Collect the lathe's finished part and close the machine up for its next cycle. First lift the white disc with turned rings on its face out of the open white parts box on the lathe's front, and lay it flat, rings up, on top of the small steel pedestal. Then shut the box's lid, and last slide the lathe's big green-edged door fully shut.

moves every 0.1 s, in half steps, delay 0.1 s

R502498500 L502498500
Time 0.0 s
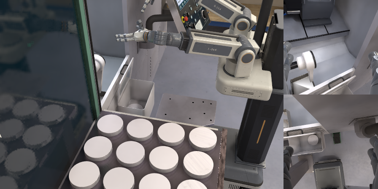C541 R502708702465593509533503594126t500425646i512574647m488574647e546662691 L477707617432525569571496571126t500575645i512426647m488426647e543697576

R502496500
Re500500500 L502504500e500506500
L502510500
Re498502500 L502518500e502522500
Re498502500 L502522498e500526500
Re498504500 L502530498e500532500
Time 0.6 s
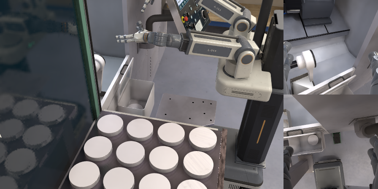C541 R502708702465593509533503594126t500425646i512574647m488574647e545663692 L477710617432525569571496571126t500575645i512426647m488426647e543701577

Re498502500 L502532500e500534500
Re498504500 L502536500e500538500
Re498506500 L502540500e500542500
Re496504500 L502540498e500544500
Re496504500 L502540500e500542500
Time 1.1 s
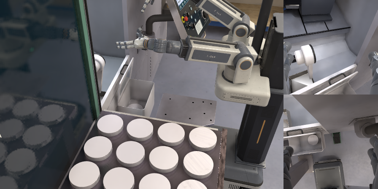C541 R502708702465593509533503594126t500425646i512574647m488574647e544664692 L477720617432525569571496571126t500575645i512426647m488426647e543711576

Re498504500 L502540500e500542500
Re498506500 L502540500e500542500
Re498506500 L502536500e500540500
Re498504500 L502532500e500536500
Re498504500 L502528500e498530500
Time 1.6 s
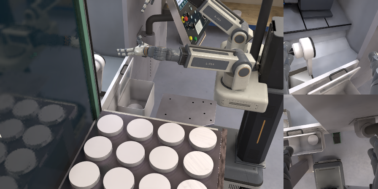C541 R502708702465593509533503594126t500425646i512574647m488574647e544665692 L477731617432525569571496571126t500575645i512426647m488426647e543722577

R502498498e498504500 L502522500e500524500
Re500504500 L502516498e500516500
L502510498
hold
hold
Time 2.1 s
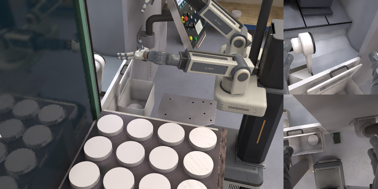C541 R502708702465593509533503594126t500425646i512574647m488574647e543666692 L477736617432525569571496571126t500575645i512426647m488426647e543725576

L502500500
hold
hold
L499514508496496496500
L496530518493490489500
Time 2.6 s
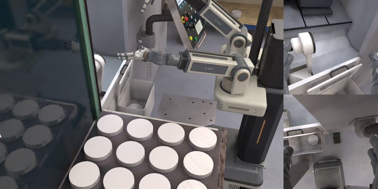C541 R502708702465593509533503594126t500425646i512574647m488574647e543666692 L477737618432526568570495571126t500575645i512426647m488426647e543726577

L493548527490486483500
L492560535486482478500
R502498500 L495572542484480476500
L501580546483478474500
L511586547481476472500
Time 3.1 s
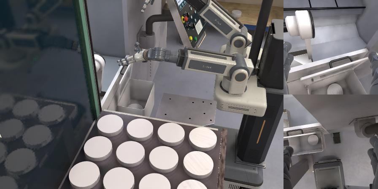C541 R502708702465593509533503594126t500425646i512574647m488574647e543666692 L475754627429546553557493582126t500575645i512426647m488426647e543730591

L521586547481476472500
L529588543483476472500
L536592540483478472500
L536596538481478472500
L532598536481480472500
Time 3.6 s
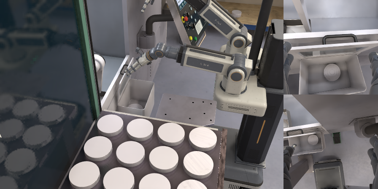C541 R502708702465593509533503594126t500425646i512574647m488574647e543666692 L482779637435570530537495593126t500575645i512426647m488426647e545738610

R502498500 L524602537483482472500
L514604536485484472500
L509606531489488473500
L505608525491494475500
L502610518494498477500
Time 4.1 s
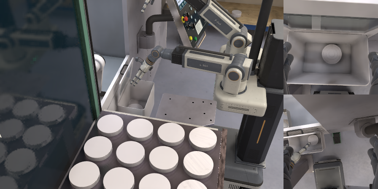C541 R502708702465593509533503594126t500425646i512574647m488574647e543666692 L486807645451586513525500597126t500575645i512426647m488426647e538752625

L498612514496500481500
L495612510496500483500
L493610507496500485500
L489604507497500488500
L487600505497500490500
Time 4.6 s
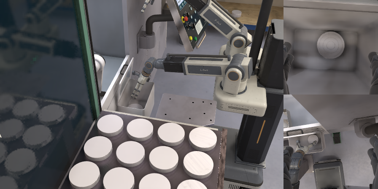C541 R502708702465593509533503594126t500425646i512574647m488574647e543666692 L485836648464593509525500597126t500575645i512426647m488426647e528773631

L486596502499500490500
L486592502499500492500
L488586503
L488580503498500498500
L490564501
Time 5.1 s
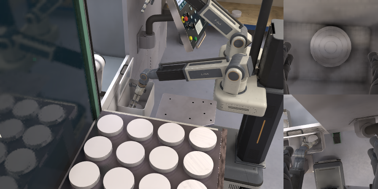C541 R502708702465593509533503594126t500425646i512574647m488574647e543666692 L481860649469595507525500597126t500575645i512426647m488426647e520792633

L492546501
L498524500
hold
hold
hold
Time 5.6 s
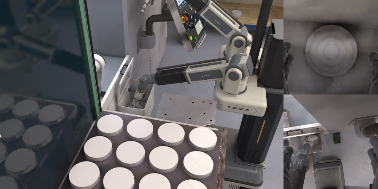C541 R502708702465593509533503594126t500425646i512574647m488574647e543666692 L480867649470595507525501597126t500575645i512426647m488426647e519798634

hold
hold
L502494500
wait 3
L502512500
L504528500
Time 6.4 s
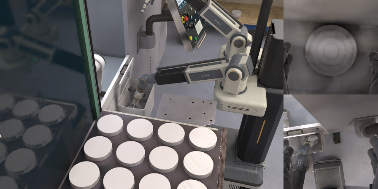C541 R502708702465593509533503594126t500425646i512574647m488574647e543666692 L480867649469595507525501597126t500575645i512426647m488426647e519799634

L504540500
L502544500
L502540500
L502532500
L502516498
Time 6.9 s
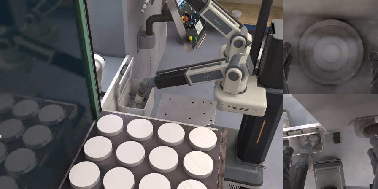C541 R502708702465593509533503594126t500425646i512574647m488574647e543666692 L481877649470595507525501597126t500575645i512426647m488426647e519808634

hold
hold
L500498500
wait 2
Lt500492500i500509500m500509500
Lt500488500i500512500m500512500
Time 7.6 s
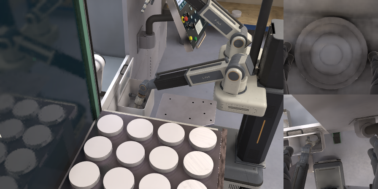C541 R502708702465593509533503594126t500425646i512574647m488574647e543666692 L481879649470595507525501597126t500575646i512426647m488426647e519809634

Lt500489500i500511500m500511500
Lt500497501i500499500m500499500
Lt500490504i500507503m500507503
Lt500478505i500516504m500516504
Lt500472504i500522504m500522504
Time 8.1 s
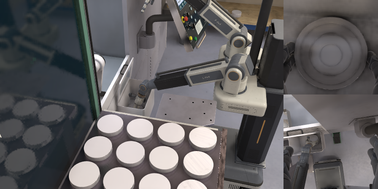C541 R502708702465593509533503594126t500425646i512574647m488574647e543666692 L481879649469595507525500597115t500567647i512435647m488435647e519809634

Lm500520503
Lt500471502i500523502m500522502
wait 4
L504480498
L508460497
L512434497
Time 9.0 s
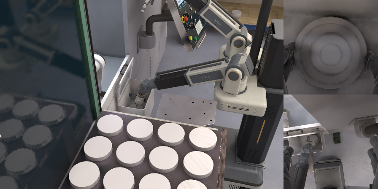C541 R502708702465593509533503594126t500425646i512574647m488574647e543666692 L481876649470595507525501597112t500565647i512436647m488436647e519806634

L514420498
L512408497
L510406497
L510404497
L510402499
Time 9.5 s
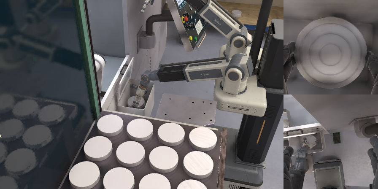C541 R502708702465593509533503594126t500425646i512574647m488574647e543666692 L484855648470595507525501597112t500565647i512436647m488436647e523787633

L512400497
L517398496
L521394494
L523390492
L524390482500502498500
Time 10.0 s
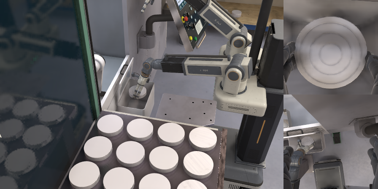C541 R502708702465593509533503594126t500425646i512574647m488574647e543666692 L488829647469595507525500597112t500565647i512436647m488436647e529765631

L524394468500504498500
L522402450500506500500
L521410436500506500500
L522414428500506500500
L520416424500508500500
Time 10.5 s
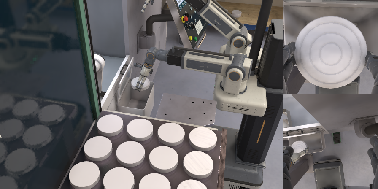C541 R502708702465593509533504594126t500425646i512574647m488574647e543666692 L494805634471595509529500596112t500565647i512436647m488436647e535746619

L520416424500508500500
L520416424500508502500
L522416426500508502500
L522418424498508500500
L520418424498508500500
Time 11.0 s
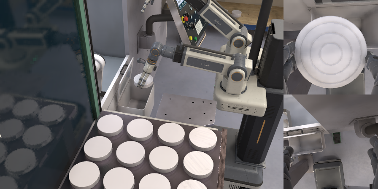C541 R502708702465593509533504594126t500425646i512574647m488574647e543666692 L499784615471595512536500593113t500566647i512436647m488436647e541730602

L521420422500508500500
L525422420500510500500
L527426418498512500500
L529430415498512500500
L530434413500514500500
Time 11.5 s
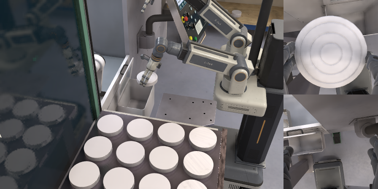C541 R502708702465593509533504594126t500425646i512574647m488574647e543666692 L505766594472595514545500589113t500566647i512436647m488436647e546716584

L534440409500516500500
L536446407500518500500
L540454406498518500500
L543460404498520500500
L545470402500524500500
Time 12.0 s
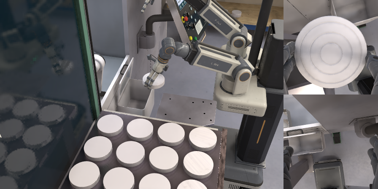C541 R502708702465593509533504594126t500425646i512574647m488574647e543666692 L514753570474595518559500581113t500566647i512436647m488436647e552706564

L545478404500524500500
L544488412498522500500
L540494424498522500500
L533498441500518500500
L525500456500514500500
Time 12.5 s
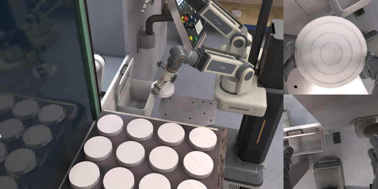C541 R502708702465593509533503594126t500425646i512574647m488574647e543666692 L524751549478595523574501567113t500566647i512436647m488436647e557704545

L515500475
hold
Lt500472502i500524503m500521503
hold
L504494498
L511498489
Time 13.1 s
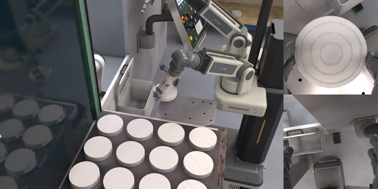C541 R502708702465593509533503594126t500425646i512574647m488574647e543666692 L526751546479595524576501565113t500566647i512436647m488436647e558704543

L519502478
L526506469
L530508463
L535510458498500500500
L537512454
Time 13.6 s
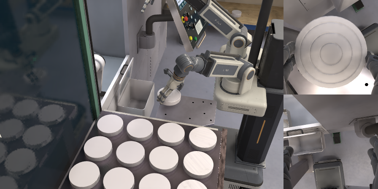C541 R502708702465593509533503594126t500425646i512574647m488574647e543666692 L532754538479595524576501565113t500566647i512436647m488436647e563707537

L535514456
L530516461
L521520474
L514522485
L507520493
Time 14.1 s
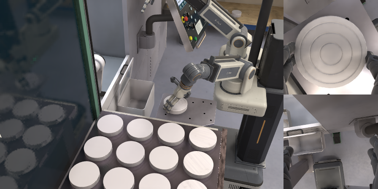C541 R502708702465593509533503594126t500425646i512574647m488574647e543666692 L538760529479595524576501565113t500566647i512436647m488436647e568711530

L505514494
L504506498
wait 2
L502504500t500479503i500519503m500515503
Lt500493501i500506501m500505501
Lt500501500i500499500m500499500
Lt500502500i500498500m500498500
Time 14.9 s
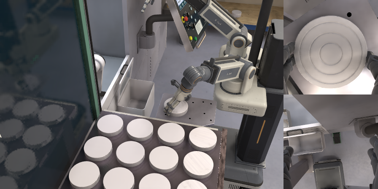C541 R502708702465593509533503594126t500425646i512574647m488574647e543666692 L538762529479595523576501565115t500567646i512434647m488435647e568713530

Lt500503500i500497500m500497500
Lt500503501i500496501m500496501
Lt500507500i500495500m500494500
Li500496500m500495500
Lt500503499m500497499
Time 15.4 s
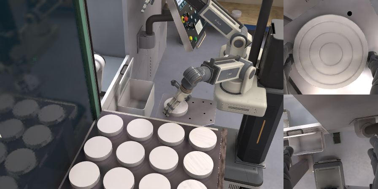C541 R502708702465593509533503594126t500425646i512574647m488574647e543666692 L538762529479595523576501565126t500575646i512427647m488427647e569713530

Li500499500
L502494500i500499500
L502476502
L497456506500500502500
L484442516499496506500
L468438531501490508500
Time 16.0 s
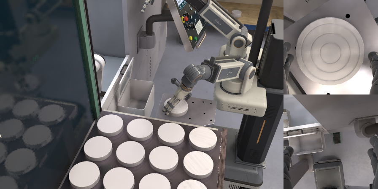C541 R502708702465593509533503594126t500425646i512574647m488574647e543666692 L538757529478595523576502565126t500575645i512426647m488426647e568708531

L448450553505484511500
L432464569507480513500
L423474578506476517500
L421474580506476519500
L421478580506474519500
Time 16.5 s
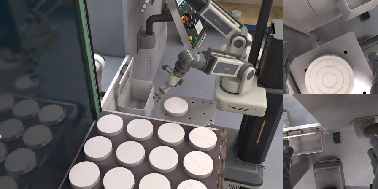C541 R502708702465593509533503594126t500425646i512574647m488574647e543666692 L522747545464591521563507577126t500575645i512426647m488426647e562703545

L421484580506474517500
L419494580506476517500
L419504580506476515500
L419518578507476513500
L421526576505478509500
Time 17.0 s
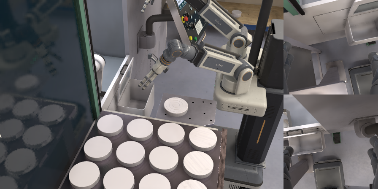C541 R502708702465593509533503594126t500425646i512574647m488574647e543666692 L501745565449585516544509589126t500575645i512426647m488426647e552705563

L424538574505480507500
L426544574506480505500
L428554571506480503500
L428558569506482501500
L431562565506482501500
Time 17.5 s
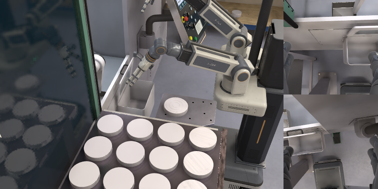C541 R502708702465593509533503594126t500425646i512574647m488574647e543666692 L481756584444582510527506596126t500575645i512426647m488426647e537715580

L433564565504482498500
L435564563504484498500
L439562560504486498500
L448556551504488498500
L457550542504488498500
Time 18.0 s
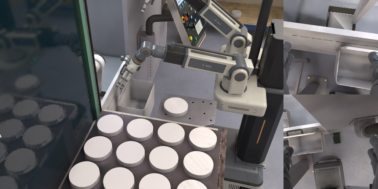C541 R502708702465593509533503594126t500425646i512574647m488574647e543666692 L464773601444583506513502599126t500575645i512426647m488426647e521727595

L467552527502492496500
L476558518501496492500
L485556508499498492500
L496546504499500492500
L512530497
